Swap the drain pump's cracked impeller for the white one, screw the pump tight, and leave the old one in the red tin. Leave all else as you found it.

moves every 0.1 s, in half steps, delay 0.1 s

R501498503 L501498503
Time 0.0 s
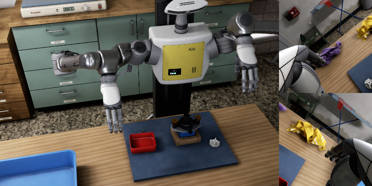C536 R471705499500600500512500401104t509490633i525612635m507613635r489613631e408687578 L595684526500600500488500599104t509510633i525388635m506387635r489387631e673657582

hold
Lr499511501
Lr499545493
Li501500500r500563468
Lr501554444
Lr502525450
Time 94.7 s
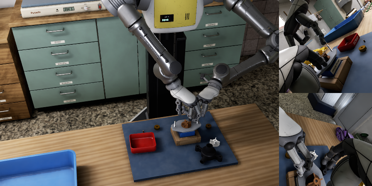C536 R544725524500600500582500442054t513516634i526585635m506586635r489543571e475605554 L559741541475591466555542572090t510502634i526397635m507394635r489457571e663686610

R498534504500490500500t501507500i500493500m501493500 Lm501511501
R497546505500490500500t502510501i500490501m500490500
R498540504t502511501i500489501m500489500
R499526502498498499500t502510500i500489500m500489500 Li499502500m500512501
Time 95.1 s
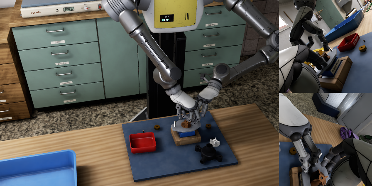C536 R544732525500600500585500447038t514524634i526577636m507577635r489543571e477609553 L559741541475591466555542572090t510502634i526397636m507394635r489457571e663686610

R499514502t502510500i500489500m500489500
R497506501t501504500i500498500m500495500 Lm500512501
Rt500503500m500495500 Lm500513501
R496500503t500505498i499493498m500497498
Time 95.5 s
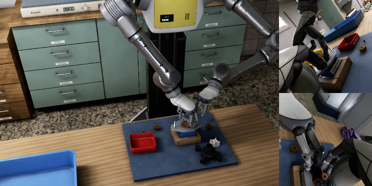C536 R544734524500600499585500448020t516533635i526570636m507567636r489543571e475614552 L559741541475591466555542572090t510502634i525397635m507395635r489457571e663686610

R496496503t501517494i498486496m499491496r500500498 Li500501500
R497490501t503527489i497481494m499486493r500500497
R497484501t503529488i497481493m499485493r500500497 Lm501514500
R499478502t503530487i497481493m499484492r500500497
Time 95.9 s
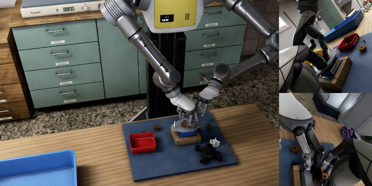C536 R544734524500600500585500448016t516535633i526568636m507566635r489543569e475614552 L559741541475591466555542572089t510502634i525397635m507395635r489457571e663686610

R499472502t503529487r500500497
R498468504t503529487r500500497 Lm500514501
R499464502t503529488r500501497 Li500500501m500514501
R498474504t502529488r500501497 L500514504
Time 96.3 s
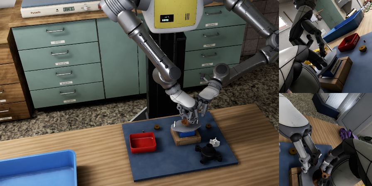C536 R544729524500600499585499447015t516536633i526567636m508565635r489543565e475609553 L559741541475591466555542572089t510502634i525397635m507395635r489457571e663686610

Rt502529488r500501497
R499500502t502529488r500501497 Lm501516500
Rt502529488 Li500501500
Rt502529488r500501499
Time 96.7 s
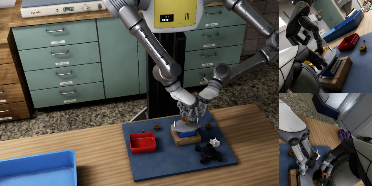C536 R544727524500600499585500447015t516535633i525567636m508565635r489545561e477606554 L559741541475591466555542572090t510502634i526396636m507395635r489457571e663686610

R493486501t502529488r500502499 L498508504t501496500m500507500
R485466499t502529488 L498500504t501493500i500504499m500508500
R459466494t502529488 L498490504t502490500i500508499m500510500
R424486488500502500500t502529488 L500480504t502489500i500511500m500512500
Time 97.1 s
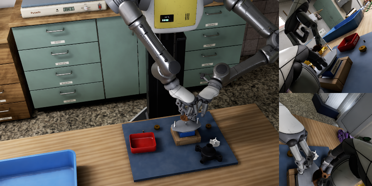C536 R542723524500600499585499448015t516535633i525567636m508565635r489547560e477602555 L559741541476591467555541573082t511497634i526399635m507398635r489457571e663685610

R400512486t502529488 L498466504504496497500t502489500i500510500m500512500
R392530484t502529488 L496452498505488498500t501496500i500506500m500506500e500460471
R393540483t502529488i498483494 L498436490512476499500t501496500i500505500m500505500e493452459
R398546483502502501500t502529488 L505420480516458499500t500501500i500501500m500501500e482446445
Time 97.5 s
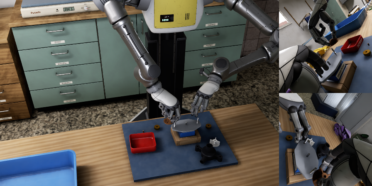C536 R521726520500600499585499447015t516535633i526567636m508565635r489547560e466601557 L559733541478593469551538577060t513486634i526410635m507411635r489457571e664679606

R402550482t502529488 L518434462521446497500t500491500i500505500m500505500r500500499
R402550482499502502500t502529488 L532470438524442496500t500500501i500501500m500501500r500500501
R411548487t502529488 L539510423525440494500t500495500i500503500m500503500r500499500
R428538488t502529488 L539540421524440496500t500502500i500501500m499500500r500500501e444508456
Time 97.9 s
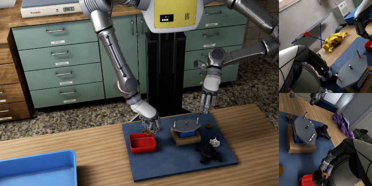C536 R500736516500600500584500446015t516535633i526567636m508565635r489547560e456608557 L564724531490597479518523596053t513483634i526414635m507414635r489457571e660671595

R454524494t502529488 L537558427522440495500m500501500e437520461
R480510500t502529488 L536566433522440495500e429528464
Rt502529488i497484494 L530564446520446496500e430532471
Rt502529488 L521558461515458496500e440528478
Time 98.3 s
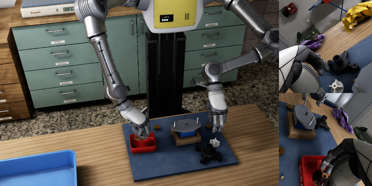C536 R492741514500600500584500446015t516535633i526567636m508565635r489547560e450613557 L572736517498600494477505597052t513483634i526415635m507415635r489457572e647674587

Rt501528488 L513540477510472498500m500499500
Rt501529488 L506518492503486499500
Rt501529488i498483494
Rt501529488
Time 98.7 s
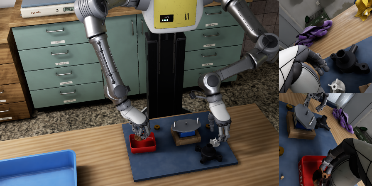C536 R492741514500600500584500446015t516535633i526567635m508565635r489547560e450613557 L574743512500600500460500592053t513483634i526415635m507414635r489457572e639678585

Rt501529488
Rt501529488i497484494
R502498501t501529488
R504496502t501528488
Rt501528488
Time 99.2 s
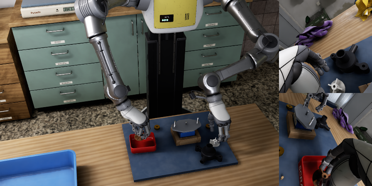C536 R492741514500600500584500446015t516535633i526567635m508565635r489547560e451613557 L574743513500600500460500592053t513484634i526415635m507414635r489457572e639678585

R503498504t501529488
Rt501529488
Rt501529488
R501500503t501527489 L502502501t500498500i500502500m500502500
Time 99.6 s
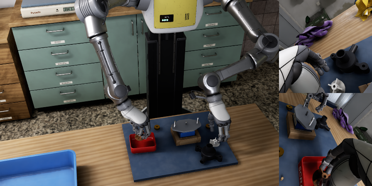C536 R493741514500600500584500446015t516535633i526567635m508565635r489547560e451613557 L574743513500600500460500592053t513484634i526415635m507414635r489457572e639678585

R501514503t501525490i498486495m498486493 L503520499t501495500i500505500m500505500
R498530504t500524491m498487494 L503538499t501492500i500508500m500508500
R498536504t500523491i498487495 L503540499500502500500t502490500i500510500m500510500
R501532503t500522492i498488496m498488495 L500532500t502490500i500511500m500511500
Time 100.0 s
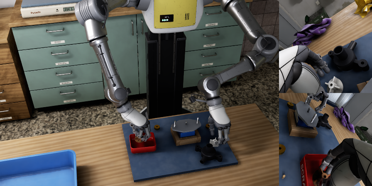C536 R492745515499600500584500446015t516535633i526567635m507565635r489547560e450616556 L575749512500600500461500592041t514478634i526421635m507420635r489457572e638680585

R501524503t500522492 L499520502500500500500t502490500i500511500m500511500
R501518503t500522492m499489495 L501508503t502491500i500510500m500511500
R501514503t500522492 Lt501495500i500505500m500505500
R501510503t500521492 Lt500501500i500501500m500501500
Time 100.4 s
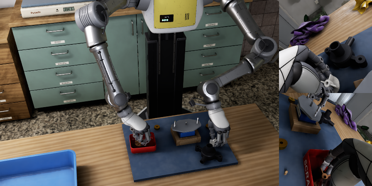C536 R493751514500600500584500446016t516534633i525567635m507565635r489547560e450622556 L575752512500600500461500592019t515468634i526432636m507432636r489457572e636683586

R501506503t499521493 Lt500492497i499504498m499504498r500500498
Rt499521493 L501492503t502483494i498509497m499508496r500500497
Rt499521493i499489497 L498470504500506500500t502476492i498511496m499511495r500500497e507478490
Rt499522493 L494444504500514500500t502478492r500500497
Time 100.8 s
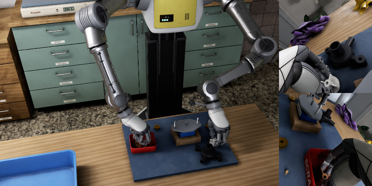C536 R493752514500600500584500446016t516534633i525566635m507565635r489547560e450624556 L574751512500600500461500592017t516466633i525434635m507433635r489457569e637683586

Rt499522493m499490496 L475422510500522500500t502478492i499512496m500511495r500500497
Rt499522493 L455410521500528500500t502479492r500500497
Rt499522493 L434412528500532500500t501479493r500500497e496454476
Rt499522492 L421424531500534500500t501479493r500499497e484458473
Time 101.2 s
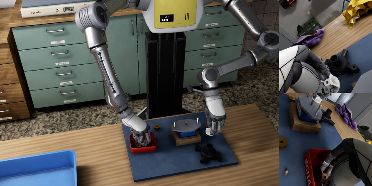C536 R493752514500600500584500446016t516534634i526566636m507564635r489547560e450624556 L568735515500600500478500597015t516466633i525434635m508434635r489457566e640675583

Rt499522492 L410440535502534501500t501479493r500499497e472466471
Rt499522492 L409456539502532501500t501479493r500499497
Rt499521492 L423480532500528500500t501479493r500499498
Rt498521492 L444502524500520500500t501479493r500499498
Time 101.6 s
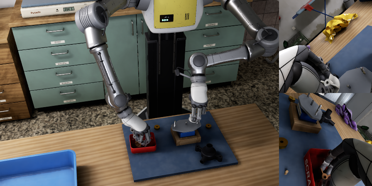C536 R493752514500600500584500446016t516534634i526566636m507565635r489547560e450624556 L549724522500600500502500600015t516466633i525435635m508434635r489456562e635668578

Rt498521492m499490495 L472508513502512501500t501479493r500499499
Rt498522493i499490497 L490504506t501479493i499510497r500498499
R498502504500502500500t498522493 Lt501478493
Rt498521493 Lt501478493
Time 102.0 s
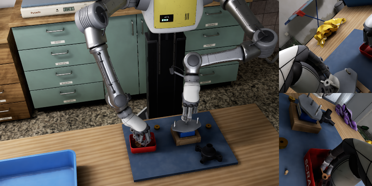C536 R493752514500600500584500446016t516533633i526566636m507564635r489547560e450624556 L543725524501600500509500600015t516466633i526435635m508434635r489454560e631668576

R499502502500500500500t498522493 Lt501479492
Rt498522493 Lt501479492
Rt498522493 Lt501479492
Rt498517495i499492498m500493497 L502500501t501479492
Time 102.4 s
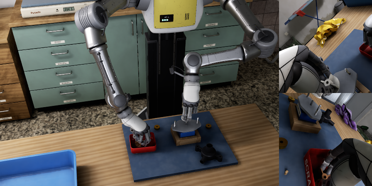C536 R493752514500600500584500445016t516534634i526566636m507565635r489547560e449624556 L543725524500600500509500600015t516466633i526435635m508434635r489453560e631668576

R499500502t499506498i500497499m500497499 L504514497t501479493
R499496502t500499500i500501500m500501500 L504528495t501479493
R501496503 L504528497t501479493
R500494504t500499500i500501500m499501500 L502518501t501479493
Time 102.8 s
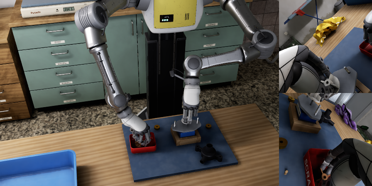C536 R493751514500600500584500445019t516532634i526568636m507566635r489547560e450624556 L544729523501600501509499600015t516466633i526435635m508434635r489453560e631670577

R500486504i500501500 L501512503t501479493
R501476503t500498500i500503500m500503500 L501508503t501479493e497502501
R501464503t499494500i500508500m500509500r500498503 L501508503t501479493e498500499
R505456504500502500500t498489500i500511499m500513500r500497507 Lt501479493
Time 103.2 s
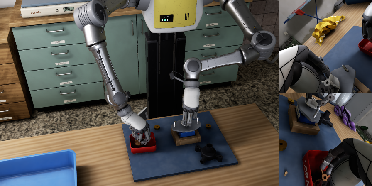C536 R492748515500600500584500445023t515530634i526570636m506568635r489547560e449621556 L544731523500600500509500600015t516466633i526435635m508434635r489453560e630672578

R520456523500512500500t498488500i500511499m500513500r500497507 L504504502t501479493
R537464544500526500500t498489500i500510500m500511500r500498507 Lt501479493
R551484564502532501500t499494500e399550541 Lt501479493
R555500575503536499500t500498500r500500503e398598542 Lt501479493
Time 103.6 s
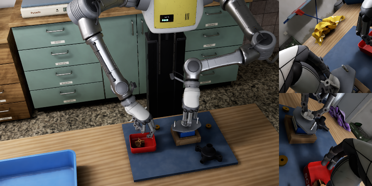C536 R498740520500600499576500435051t513517634i526584635m506584635r489543569e442616560 L544732523500600500509500600015t516466633i526435635m508434635r489453560e630672577

R554510572500536500500 Lt501479493
R555512566498536499500r500500501 Lt501479493
R549512556498530499500r500500501 L504504502t501479493
R538510542498522499500 Lt501479493
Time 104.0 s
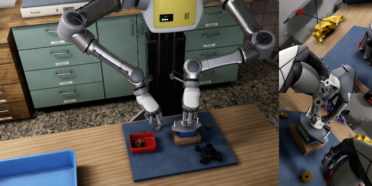C536 R509743535500600501557501418053t513516634i526585636m506585635r489543571e426636567 L543732523500600500509500600015t516466633i526435635m508434635r489453560e631671578

R520506523 Lt501479493
Lt501479493
R502500501500500500500 Lt501479493
Lt501478493m498510496
R501502503t500502500i500498500m500499500 Lt502475491i498512496m498512495
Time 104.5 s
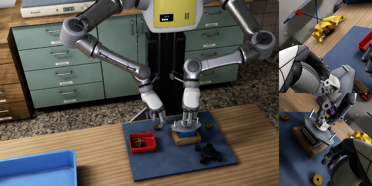C536 R512744539500600500551500414053t513516634i526585636m506585635r489543571e427644567 L543732523500600500509500600015t516466633i526435635m508434635r489453560e630671578

R501518503t501505500i500494500m500495500 L504514502t502472489i498513495m498513494
R500534500t501508500i500491500m500492500 L504524502t502472489
R501538498t502510500i500490499m500490500 L503530504t502472489
R500532500t502510500i500489499m500489500 L503532504t502472489
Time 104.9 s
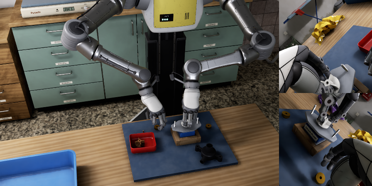C536 R512749539500600500551500414041t514522634i526578636m506579635r489543571e428646567 L543733523500600500509500600015t516466634i525435635m507434634r489453560e630672578

R502520501t502509500i500489500m500489500 L504532502t502472489
R502510501t501509500i500496500m500495500 L503530504t503472489i498514495m499513494
Rt500502500i500497500m501500500 L503532504t503471489
Rt500502499i499498499m500497499 L503536504t503472489
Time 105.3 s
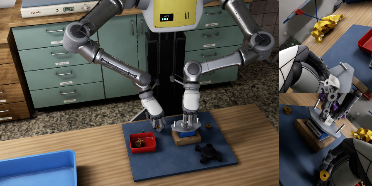C536 R512752539500600500551500414021t515532634i526568635m506570635r489543571e429650567 L543735523500600500509500600015t516466633i525435635m506434634r489453560e630674579

R501500498t501513496i499491498m500490497r500500497 Lt503472489
R498494499t502524491i498487496m499486494 Lt503471489
R495472497500494500500t501519494i499491498m499490496r500500497 Lt503471489i498513495
R490448498500486500500t502520494m499489496r500500497 Lt503471489
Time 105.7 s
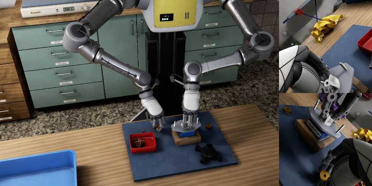C536 R512752539500600500551500414017t516533633i526565635m507568635r489543569e429650567 L543735523499600500509500600015t516467633i525436635m506435634r489453560e630674579

R480424495500476500500t501521493i498491497m500488495r500500497 Lt503471489
R474412494500470500500t501521493r500500497 Lt503471489
R474418494500472500500t502523492i498489496m500486494r500501497e489388510 Lt503471489
R480436495502476501500t502526490i498488496m499485494r500501497e498406508 Lt503471489
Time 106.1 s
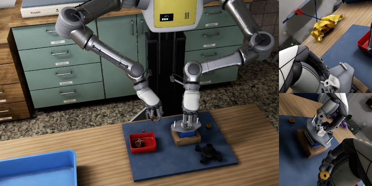C536 R508736538500600499566499425017t516533633i525565635m507568635r489543565e424634569 L543735523499600500509500600015t516467633i525436634m506435634r489453560e630674579

R488462497502486501500t502528489i498488495m499484493r500501497e502444505 Lt503471489
R495486496t502528489r500501497e504476500 Lt503471489
Rt502527490 Lt503471489
Rt502527490i498488496r500501499 Lt503471489
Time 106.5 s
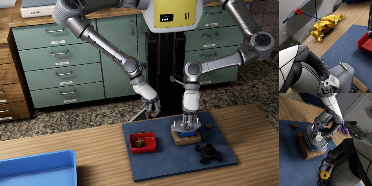C536 R505729538500600499572499430016t516534633i526564634m506568635r489545561e424622570 L543735523499600500509500600015t516467633i525436634m506435634r489453560e630674578

Rt502527489r500502499 Lt503471489
Rt502528489 Lt503471489
R500502500t502528489 Lt503471489
Rt502527490 Lt503471489
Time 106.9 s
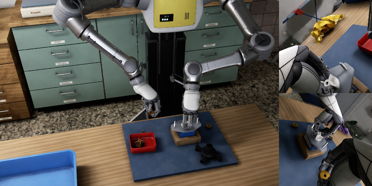C536 R505729538500600499572500430016t516534633i526564635m506568635r489547560e424622570 L543735523499600500509500600015t516467633i525436634m506435634r489453560e630674578

R501502498t502527490 Lt503471489
Rt501527490 Lt503471489
Rt501527490 Lt503471489
Rt501527490 Lt503471489
Rt501527490i498489496 L503528504t503471489
Rt501527490 L503518504t503471489
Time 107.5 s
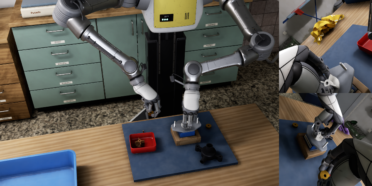C536 R505730538500600499572500430016t516534633i526564635m506568635r489547560e424622570 L543735523499600500509500600015t516466633i525436634m506435634r489453560e630674578

Rt501526490 L503508504t503471489
Rt501526490 L503502504t503471489e499496497
Rt501526490 L503498504t503471489e499494497
Rt501527490 L503494504t503471489e498496499
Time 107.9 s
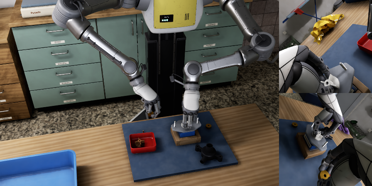C536 R505730537500600500572500430016t516534633i526564635m506568635r489547560e424622570 L543735523500600501509499600015t516466633i525436634m506435634r489453560e630674578

Rt501527490 Lt503471489e498498499
Rt501527490 Lt503472489
Rt501526490 Lt503472489m500514494
Rt501526490 Lt503472489i498514495
Rt500526490 L501494503t503472489
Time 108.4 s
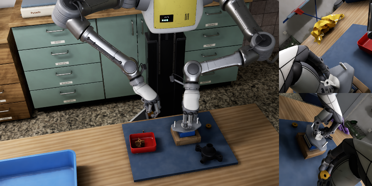C536 R505730537500600500572500430016t516534633i526564635m506568635r489547560e424622570 L544735523500600501509499600015t516466633i525435635m507434635r489453560e630673578

Rt500526490 L501496503t501485496i499507498m499507497
Rt500527490 L501498503t500501500i500499500m499500500
Rt500527490 L501500503m499499500
Rt500526490 Li500499500
Rt500526490 L503498504t500500499i500499500m499499500
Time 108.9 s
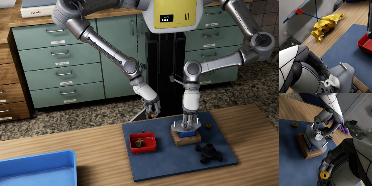C536 R505730537500600500572500430016t516534633i526564635m506568635r489547560e424622570 L544735523500600500509500600018t516468634i525434635m508433635r489453560e630673578

Rt500526490 L503494504t500501500
Rt500526490 L501482503t499504500i500495500m500495500
R501498503t500526490 L501462503t499509500i500490499m500490499r500502505
Rt500526490 L512454488500514500500t498511500i500486500m500487499
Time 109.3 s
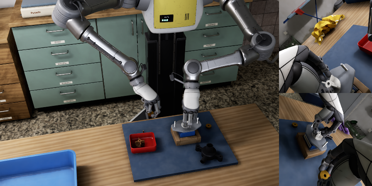C536 R505730537500600500572500430016t516534633i526564635m506568635r489547560e424622570 L544732523500600500509500600024t515471633i525430635m507429635r489453560e630673578

Rt500526490 L531464462500540500500t498511500i501487500m500488500r500501506e544444496
Rt500526490 L549488439500562500500t499508501i501491501m500491501r500501506e553438501
Rt500526490 L558512428499572502500r500501505e545446504
Rt500526490 L558528428501570503500m500498500r500501504e525448499
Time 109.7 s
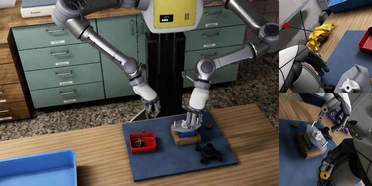C536 R505730537500600500572500430016t516534633i526564635m506568635r489547560e424622570 L550727514501600501540499592052t513483634i526416635m507415635r489455568e638663577

Rt500526490 L553530434501564503500r500501502e500442487
Rt500526490 L546526440499558502500
Rt500526490 L542522445497550501500
Rt499526490 L536518453497542501500
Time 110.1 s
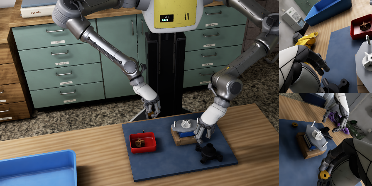C536 R505730537500600500572500430016t516534633i526564635m506568635r489547560e424622570 L561734500501600501577499564053t513484634i526415636m507414635r489457571e639650575

Rt499526490 L521512475497526501500
Rt499526490
Rt499526490 L503498504500502500500
Rt499526490
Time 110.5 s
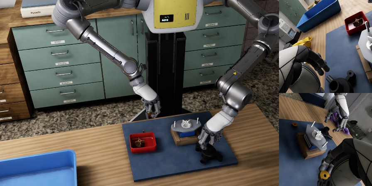C536 R505730537500600500572500430016t516533633i526564635m506568635r489547560e424622570 L564737495500600500586500551053t513484634i526415636m507414635r489457571e633650572

Rt499526490
Rt499526490
Rt499526490
Rt499526490
Rt499526490 L500498504
Rt499526490
Rt499526490
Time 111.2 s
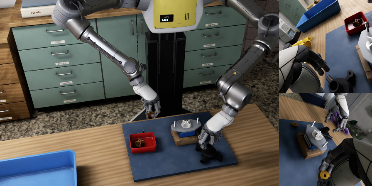C536 R505730537500600500572500430016t516533633i526564635m506568635r489547560e424622570 L564737495500600500586500551053t513484634i526415636m507414635r489457571e633650572

Rt499526490
Rt499526490
Rt499526490 L502506505500502500500t501496500i500503500m500503500
Rt499526490 L504524511500506500500t501493500i500507500m500506500
Rt498526490 L504536511499508502500t502490500i500510500m500510500
Rt498526490 L503536508t502489500i500511500m500511500
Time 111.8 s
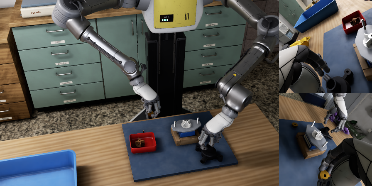C536 R505730537500600500572500430016t516533633i526564635m506568635r489547560e424622570 L564740496500600500587500549044t514480634i526419636m507418635r489457571e633652572

Rt498526490 L502526505498502499500t502489500i500511500m500511500
Rt498526490 L503514504t502490500i500506500m500511500
Rt498526490 L501504503t501496500i500506500m500505500
Rt498526490 L501502503t500497499i499504499m500502499
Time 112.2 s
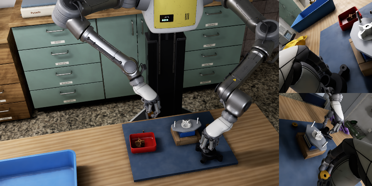C536 R505730537500600500572500430016t516533633i526564635m506568635r489547560e424622570 L565745496500600500588500547022t515469635i526430636m507430636r489457571e632657573

Rt498526490m500484492 Lt501484494i498509497m499507496r500500498
Rt498526490 L501498503t503471489i497514495m499512494r500500497e491498496
Rt498526490 L500484504500496500500t504467486i497516494m499514493r500500497
Rt498526490 L497458507500486500500t502474491i498514496m500511496r500500497
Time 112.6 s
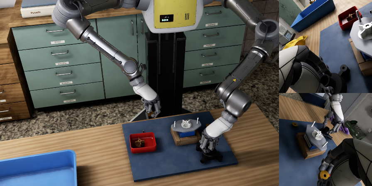C536 R505730537500600500572500430017t516533633i526564635m507568635r489547560e424622570 L565745496500600500588500547019t516467634i526432635m506432634r489457569e632656573

Rt498526490 L491440518500476500500t502478493i498512496m500510497r500500497e521446497
Rt498526490 L482434533500468500500t502477492i498513496m500511496r500500497e534464507
Rt498526490 L471438546502462501500t502474490i498515495m500512495r500500497e542506520
Rt498526490 L463438555502456501500t502470488i498517494m500514494r500499497e537538524
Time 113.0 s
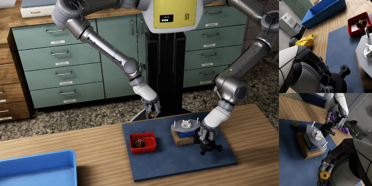C536 R505730537500600500572500430017t516533633i526564635m507568635r489547560e424622570 L562733501501600500578499563019t516467634i526432636m506431635r489457565e637647573

Rt498526490 L454438565499450502500t503469487m499515493r500499497e524544520
Rt498526490 L445438574499444502500t503469488e503532508
Rt498526490 L441444578500444500500t502469488i496517494r500499498
Rt498526490 L445458574500450500500t502470488
